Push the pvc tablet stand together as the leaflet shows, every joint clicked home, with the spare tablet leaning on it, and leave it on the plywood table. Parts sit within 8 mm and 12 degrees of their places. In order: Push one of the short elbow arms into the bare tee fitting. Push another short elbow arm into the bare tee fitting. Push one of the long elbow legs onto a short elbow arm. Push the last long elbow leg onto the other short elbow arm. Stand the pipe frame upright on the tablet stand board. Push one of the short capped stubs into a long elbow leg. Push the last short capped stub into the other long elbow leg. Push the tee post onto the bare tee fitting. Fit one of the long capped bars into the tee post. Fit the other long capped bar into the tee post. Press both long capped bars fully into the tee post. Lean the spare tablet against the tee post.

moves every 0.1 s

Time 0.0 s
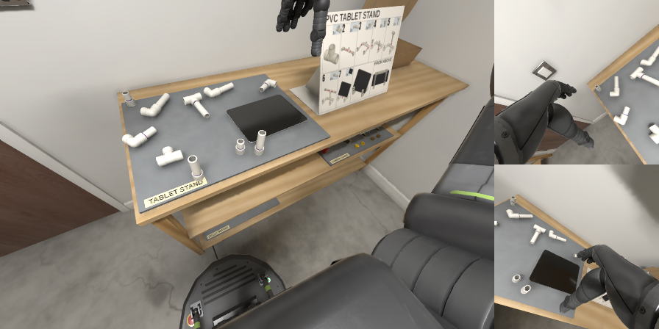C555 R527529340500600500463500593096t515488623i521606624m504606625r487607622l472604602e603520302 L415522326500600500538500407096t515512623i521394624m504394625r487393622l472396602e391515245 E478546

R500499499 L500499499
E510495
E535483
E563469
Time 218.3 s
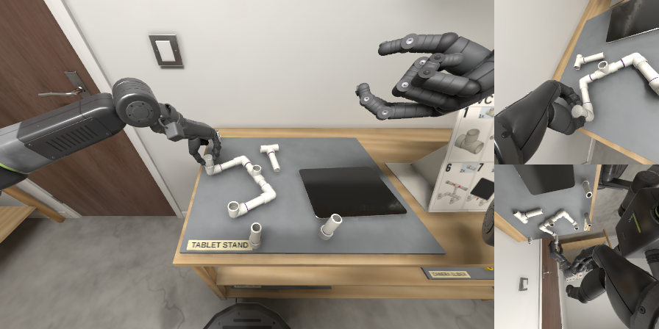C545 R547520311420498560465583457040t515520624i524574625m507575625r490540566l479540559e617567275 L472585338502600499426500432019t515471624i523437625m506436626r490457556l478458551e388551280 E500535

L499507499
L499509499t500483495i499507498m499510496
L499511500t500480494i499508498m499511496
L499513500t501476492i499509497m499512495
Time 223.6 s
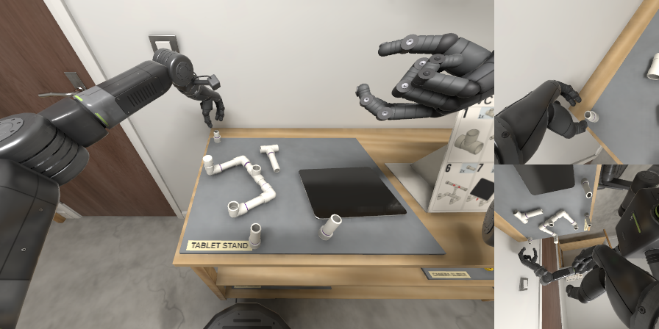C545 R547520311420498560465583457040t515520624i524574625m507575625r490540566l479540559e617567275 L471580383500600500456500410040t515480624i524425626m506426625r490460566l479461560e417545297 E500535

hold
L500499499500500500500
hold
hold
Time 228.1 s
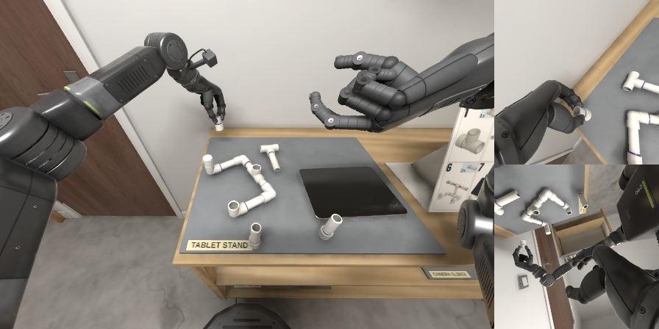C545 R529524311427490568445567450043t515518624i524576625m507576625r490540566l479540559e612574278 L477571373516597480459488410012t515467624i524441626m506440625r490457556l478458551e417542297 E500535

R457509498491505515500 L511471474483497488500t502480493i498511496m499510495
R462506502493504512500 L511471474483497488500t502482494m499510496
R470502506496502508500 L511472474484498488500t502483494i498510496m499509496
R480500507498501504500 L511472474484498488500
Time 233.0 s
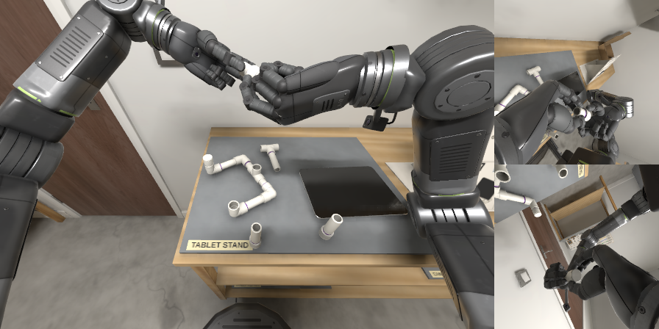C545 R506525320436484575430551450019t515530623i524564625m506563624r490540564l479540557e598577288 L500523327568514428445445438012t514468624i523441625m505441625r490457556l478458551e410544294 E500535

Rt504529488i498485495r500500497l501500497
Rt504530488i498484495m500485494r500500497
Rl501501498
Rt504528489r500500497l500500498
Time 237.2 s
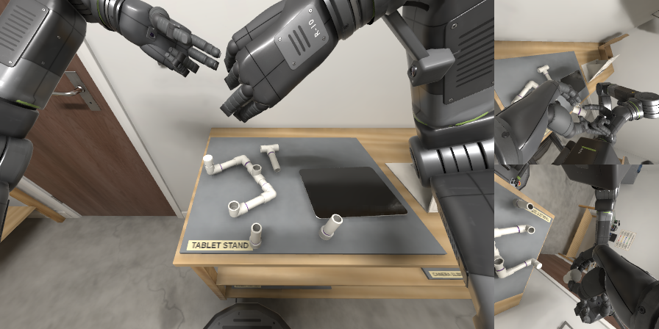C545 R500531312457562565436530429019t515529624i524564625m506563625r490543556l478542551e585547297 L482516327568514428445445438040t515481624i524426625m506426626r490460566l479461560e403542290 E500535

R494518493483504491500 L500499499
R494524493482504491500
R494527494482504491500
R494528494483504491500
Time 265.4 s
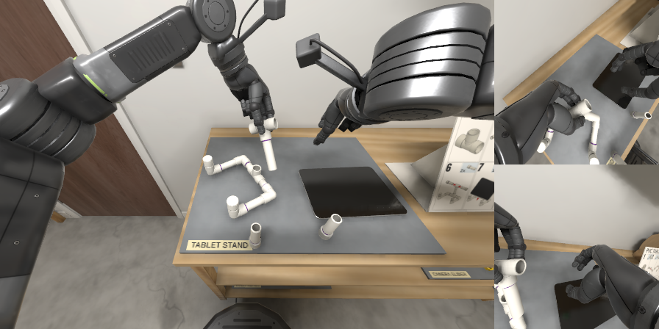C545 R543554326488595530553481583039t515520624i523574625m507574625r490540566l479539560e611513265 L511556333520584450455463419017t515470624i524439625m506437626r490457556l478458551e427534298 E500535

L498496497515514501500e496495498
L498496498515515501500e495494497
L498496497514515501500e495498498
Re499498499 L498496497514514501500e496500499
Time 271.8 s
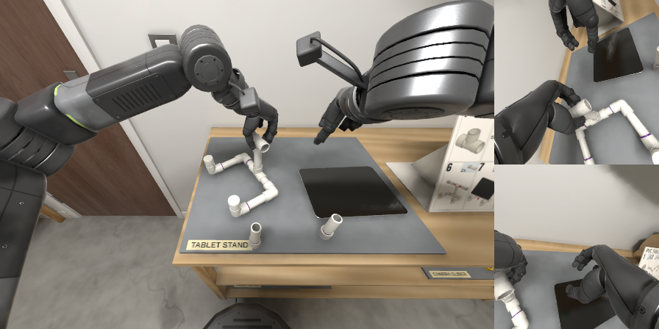C545 R543554326488595530553481583039t515520624i523574625m507574625r490540566l479539560e611513265 L509567333498600504414500449017t515471624i524439625m506438625r490457556l478458551e416539296 E500535

hold
Lt501482494m500509496
Li499506497
L499498499i499506498m500509497
L499496499t501480494i499507498
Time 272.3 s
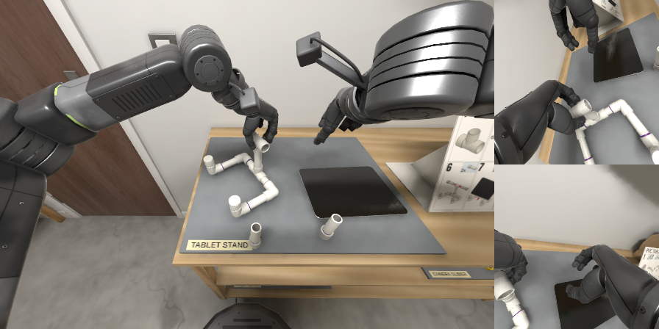C545 R543554326488595530553481583039t515520624i523574625m507574625r490540566l479539560e611513265 L509567333498600504414500449018t515471624i523439625m506438625r490457556l478458551e416539296 E500535

L499492499t501478493i499508498m500511496
L499486499t501478492i499509497
L499481499t501479493
L497477502500498500500t501480493i498508497
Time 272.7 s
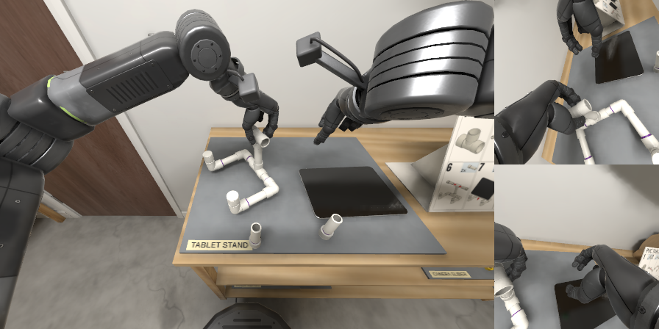C545 R543554326488595530553481583039t515520624i523574625m507574625r490540566l479539560e611513265 L508562333498600504414500449017t515471624i524439625m507438626r490457556l478458551e417537296 E500535

L493476505499496501500t501481494i498507498m499510496e502487497
L484479513499491501500e498486495
L476482521499487501500i499506498e495487494
L470484527499483500500
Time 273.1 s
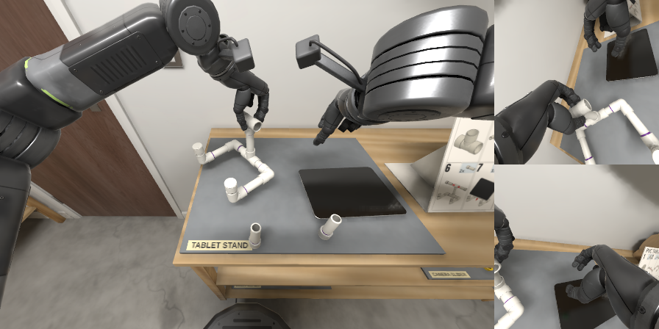C545 R543555326488595530553481583039t515520624i523574625m507574625r490540566l479539560e611513265 L502555340497600503422499438018t516471624i523439625m506438626r490457556l478458551e416533294 E500535

L467485530499481501500
L466486531499480501500
L467486530499480501500
L473488529499481501500
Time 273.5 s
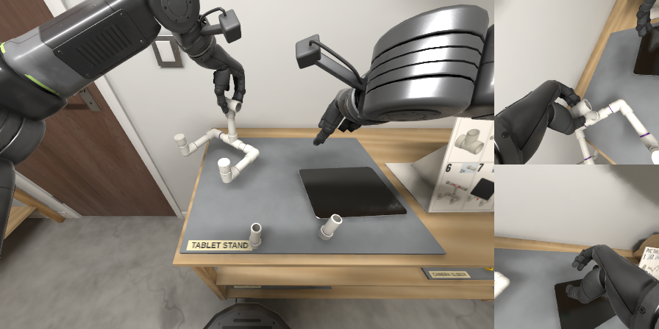C545 R543555326488595530553481583039t515520624i523574625m507574625r490540566l479539560e611513265 L490551350496600500439498421018t516471624i524439625m506438626r490457556l478458551e414530292 E500535

L482492529499481501500
L497499527500482501500
L508503526500483501500
L516507524500484501500
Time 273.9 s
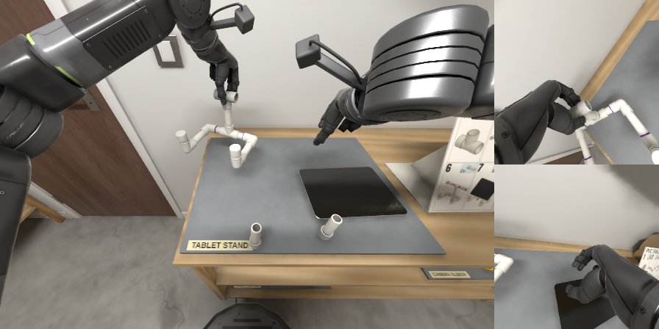C545 R543555326488595530553481583039t515520624i523574625m507574625r490540566l479539560e611513265 L488550363496600498463496407018t516471624i524439625m506438626r490457556l478458551e421527294 E500535

L520508524499484501500e539496507
L521509524499484501500e543497507
L521509524500484500500e545500507
L520509523500485500500e547503505
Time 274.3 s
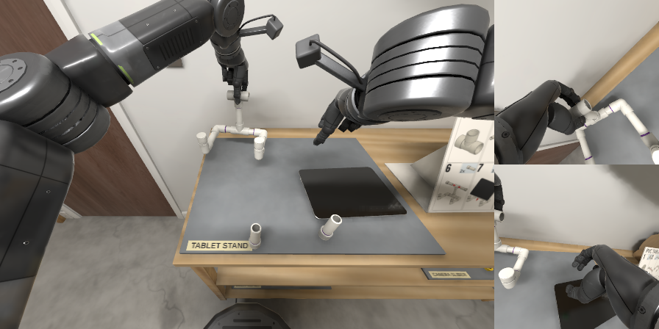C545 R543554326488595530553481583039t515520624i523574625m507574625r490540566l479539560e611513265 L495554372496600496482495402018t516471624i524439625m506438626r490457556l478458551e437526297 E500535

L519511523499485501500
L516512519499487501500
L512514513500490501500
L506516507
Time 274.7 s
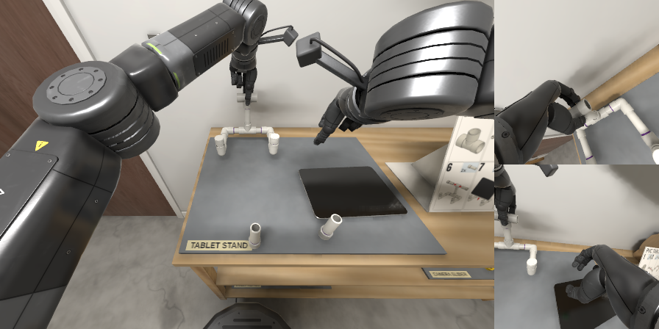C545 R543554326488595530553481583039t515520624i523574625m507574625r490540566l479539560e610513265 L502560380496600494500494400018t516471624i524439625m506438625r490457556l478458551e455529298 E500535

L502517502500498500500
L499513500
L498508499
L499503498
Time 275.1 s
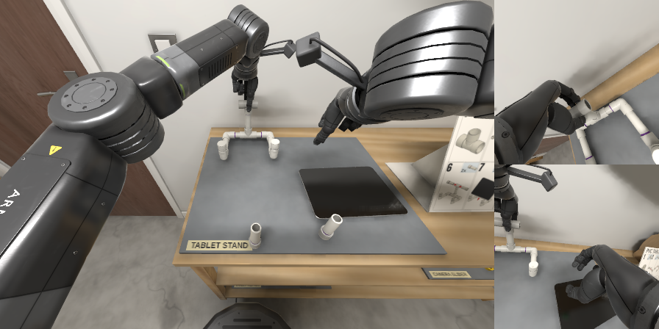C545 R543554326488595530553481583039t515520624i523574625m507574625r490540566l479539560e610512265 L502565381496600494501494400018t516471624i524439625m506438625r490457556l478458551e456532299 E500535

L499500498500500499500
hold
hold
hold
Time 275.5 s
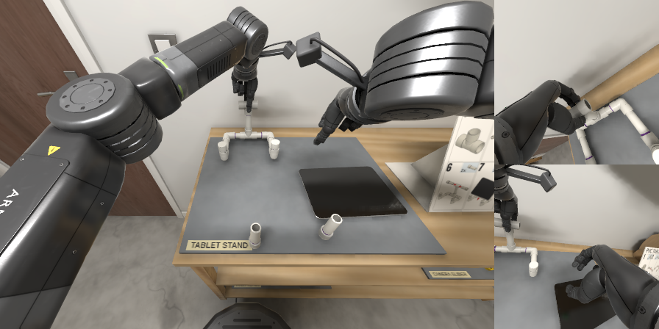C545 R543554326488595530553481583039t515520624i523574625m507574625r490540566l479539560e610513265 L503566381496600494501494400018t516471624i524439625m506438625r490457556l478458551e455532299 E500535

Lt500480493m500509497
hold
L499498497
hold
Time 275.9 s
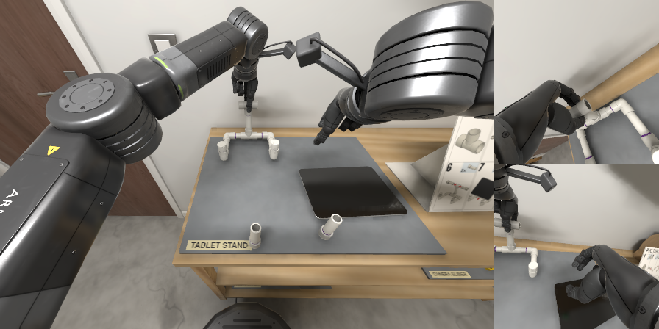C545 R543554326488595530553481583039t515520624i523574625m507574625r490540566l479539560e610513265 L503566381496600494501494400018t515471624i524439625m506437626r490457556l478458551e455532299 E500535

hold
L498497498
hold
hold
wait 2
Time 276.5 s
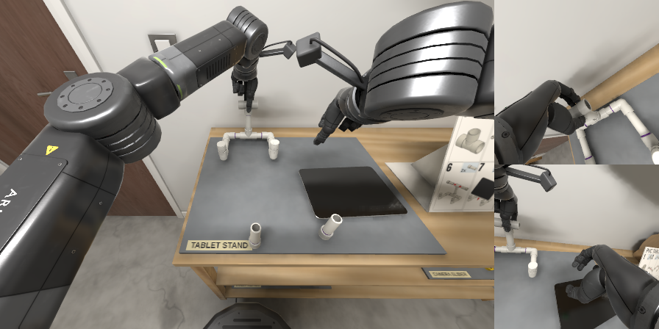C545 R543554326488595530553481583039t515520624i523574625m507574625r490540566l479539560e610513265 L502565381496600494501494400018t515471624i524439625m506437626r490457556l478458551e454532299 E500535

L499500498
L499501498499500501500
L499504498
L499505498499499502500
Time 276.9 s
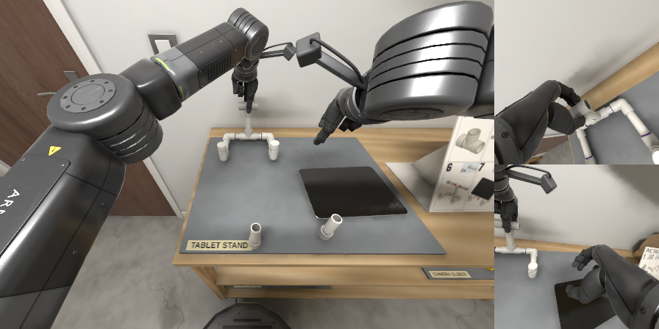C545 R543554326488595530553481583039t515520624i523574625m507574625r490540566l479539560e610513265 L503567381496600494501494400018t515471624i524439625m506437626r490457556l478458551e455533299 E500535

L499505498
L499504498
L499502498
L498501498
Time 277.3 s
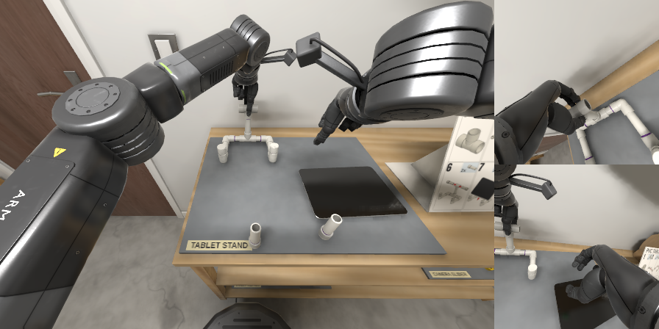C545 R543554326488595530553481583039t515520624i523574625m507574625r490540566l479539560e610513265 L502569381494600493502494400018t515471624i524439625m506437626r490457556l478458551e455534299 E500535

hold
hold
hold
L500499498e503496498
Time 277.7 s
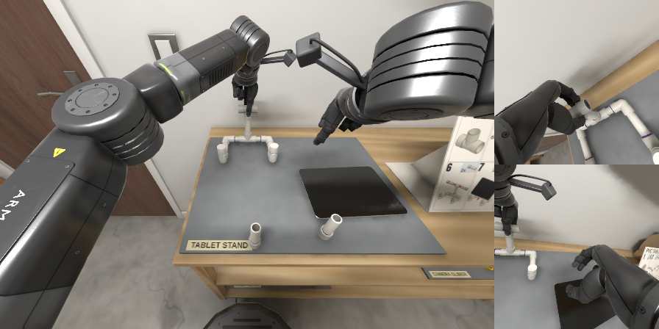C545 R543554326488595530553481583039t515520624i523574625m507574625r490540566l479539560e610513265 L502569381494600493502494400017t515470624i524439625m506437626r490457556l478458551e455534299 E500535

Le503491496
Le504488495
Le503488496
Le504489496
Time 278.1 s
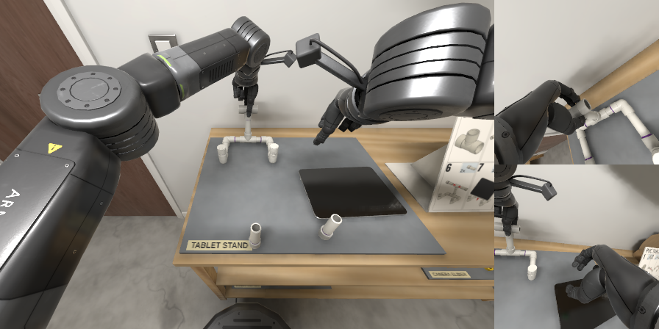C545 R543554326488595530553481583039t515520624i523574625m507574625r490540566l479539560e610513265 L503569381494600493502494400017t515470624i524439625m506437626r490457556l478458551e455530298 E500535

Le505487495
Le506485494
Le506485494
Le506485494
Le506485494
Le506485494
Le506485494
Le506485494
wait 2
L498499499500500500500t501488497i500504499m499506498
Lt500498500i500501500m500501500
Lt500501500i500499500m500499500
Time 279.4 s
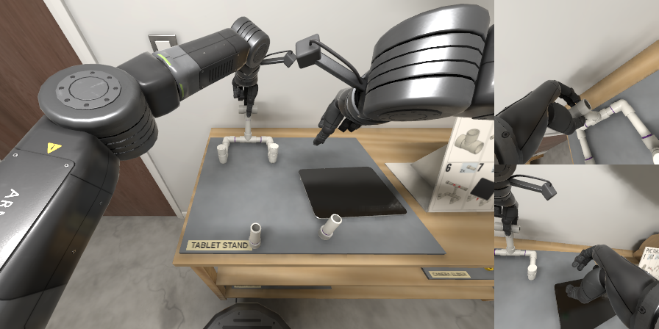C545 R543555326488595530553481583039t515520624i523574625m507574625r490540566l479539560e610513265 L502569381494600494502494400019t515472625i524438625m506437626r490457556l478458551e455530298 E500535

L499500498t500501500i500498500m500498500
Lt500501500i500497500m500498500
Lt500502500i500497500m500497500
Lt500507499i500493500m500491499r500502502l500501502
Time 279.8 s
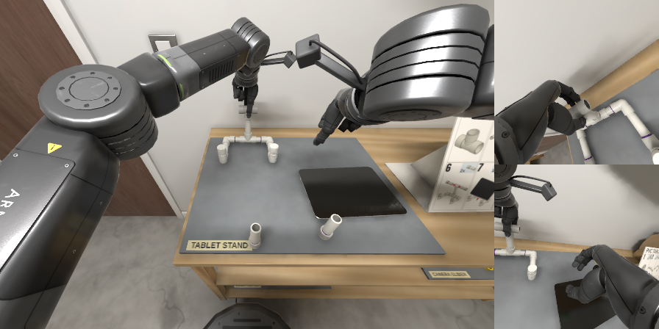C545 R543555326488595530553481583039t515520624i523574625m507574625r490540566l479539560e610513265 L502570381494600493502493400025t515474625i524435625m506433626r490457556l478458551e455530298 E500535

Lt500510499i500489500m500489499r500501504l500501503
L499498499t500508500r500503504l501502506
Li500494500r500501506l500500504
Lr500500504l500500502
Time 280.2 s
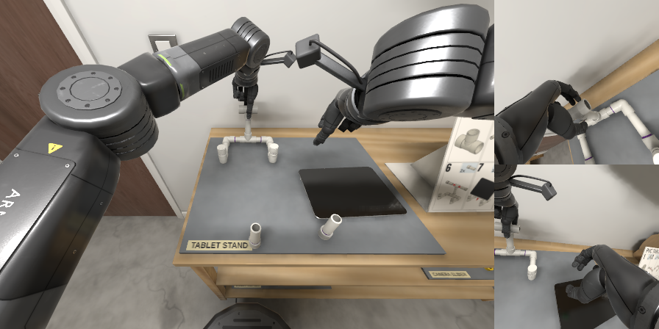C545 R543555326488595530553481583039t515520624i523574625m507574625r490540566l479539560e610513265 L502570381494600493502493400044t515483624i524424625m506423625r490460562l478460556e455530298 E500535

Lr500500504l500500502
R499499498500500501500t500498500i500502500m500502500 L499498498
R501498496500498502500 L499495499t500499500r500500502
R503498493500496504500 L499490499l501500501
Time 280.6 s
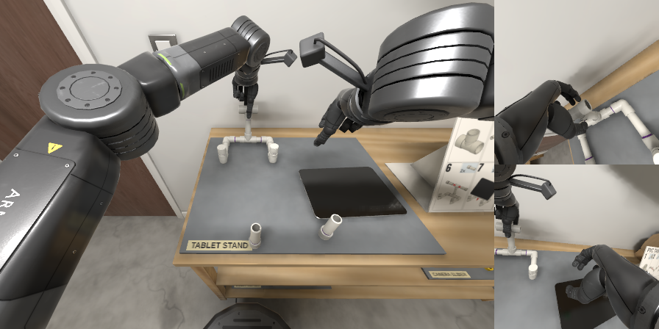C545 R543554326486595529552482583042t515518624i524575625m507575625r490540566l479539560e612513264 L503569381494600493502493400045t515483624i524424625m506423625r490460565l478460558e456530298 E500535

R506497488500493508500 L500483499r500500501e510501499
R507496485500490511500 L500478498l500500501
R509496482499487513500 L500476495500501498500l500501501
R510496482499487513500 L499475489499503495500
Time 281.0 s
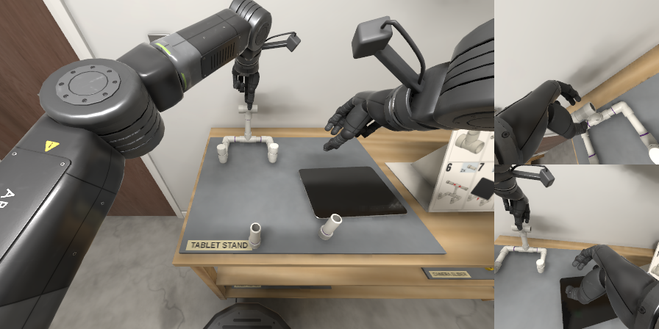C545 R546553319467591525541490590043t515518624i524576625m507576625r490540566l479539560e622522256 L503560380496600493501493400044t515483624i524424625m506423625r490460566l478461559e458528297 E500535

R509496481499487514500 L496476479497505491500
R508496481499486514500 L494477470495506488500
R508497482499486514500 L493478463494507485500
R510500482499487514500 L493478460494508483500e448496496
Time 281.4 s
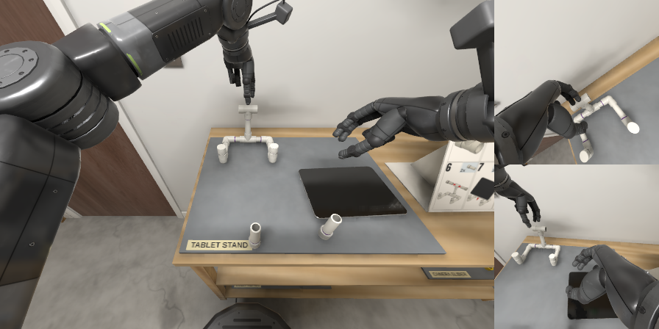C545 R549552312447583516525497597043t515518624i524576625m507576625r490540566l479539560e633535243 L502552368512598487491488401044t515483624i524424625m506423625r490460566l479461559e442524297 E500535

R510507482499487514500 L493479458494509483500e450499494
R510515482499487514500 L494479458493509483500e455503492
R509524482499486514500 L494480459493509482500
R509531483499486514500 L494481459493509482500
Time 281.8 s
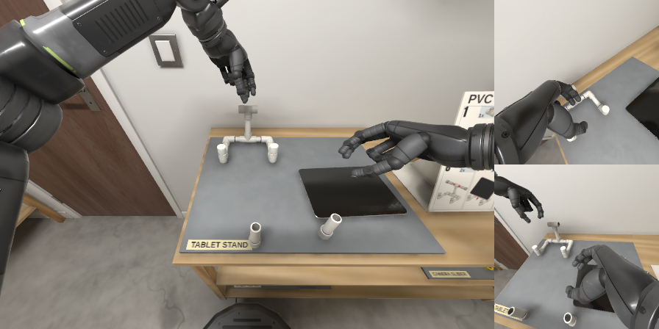C545 R553559305430571503507502600043t515518624i524576625m507576625r490540566l479539560e638550229 L501544352532592477476484404044t515483624i524424625m506423625r490460566l479461559e423525294 E500535

R509534483500487514500 L494482460493509483500
R509534482500487514500 L494487459493509483500
R509535482499487514500 L495499459493509483500e466522492
R508534483499487513500 L495514460493508483500
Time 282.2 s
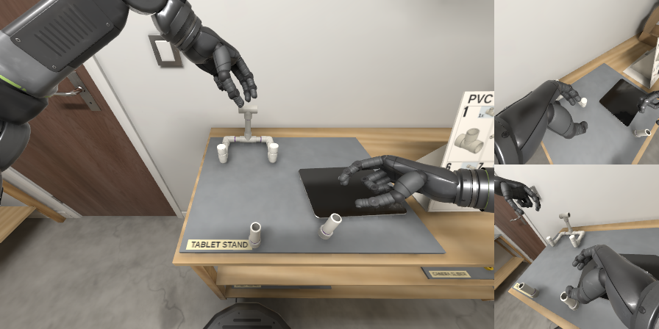C545 R556573298418556489488503599043t515518624i523576625m507576625r490540566l479539560e638561214 L500540335548580465461484409044t515483624i524424625m506423625r490460566l479461559e409531291 E500535

R507532485500488512500e496516481 L495529462493508483500
R506527486500489511500e497513487 L495539462493509483500
R504519490500492508500e498510493 L495543461493509483500
R503511493500495504500 L495544461494508484500
